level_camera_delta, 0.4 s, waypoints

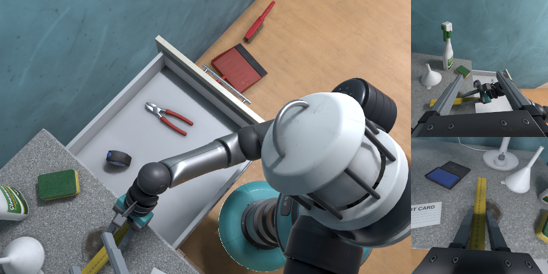R -218 919 -18, -49 65 -58, -76 1 65, 30. L -195 667 -37, -46 45 76, 68 -38 63, 80. Camera 1127, 0 97 26, 100 0 0

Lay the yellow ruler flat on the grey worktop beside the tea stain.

R459526459500500501470 L500500500500500500500
